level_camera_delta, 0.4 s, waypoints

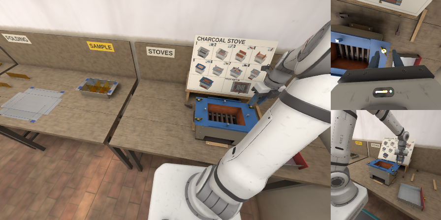R 460 474 424, -1 100 1, 99 1 11, 36. Base. Camera 674, 0 78 62, 100 0 0

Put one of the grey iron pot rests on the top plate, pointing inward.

R564522509515524513499 B500500500
